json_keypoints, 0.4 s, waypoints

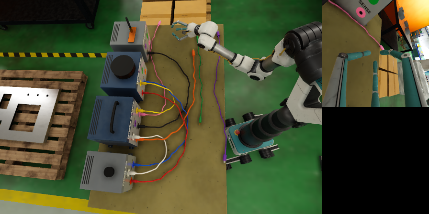R 367 -769 78, 52 -69 -51, -55 -72 42, 33, tips 0 -23 200, 20 11 199, -20 11 199. Base. Camera 580 96 1089, 2 -34 -94, -96 27 -12
{"arm": {"points": [305.2, -686.6, 139.0, 382.1, -749.9, 67.1, 352.7, -788.6, 89.5], "thumb": [0.0, -23.1, 199.9], "index": [20.4, 11.5, 199.4], "middle": [-20.0, 11.2, 199.5]}, "base": [0.0, 0.0, 0.000]}

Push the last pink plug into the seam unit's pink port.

{"arm": {"points": [388.9, -746.6, 144.5, 424.4, -829.9, 61.4, 381.2, -852.3, 82.2], "thumb": [0.0, -23.1, 199.0], "index": [19.7, 11.7, 199.5], "middle": [-20.0, 10.8, 199.0]}}
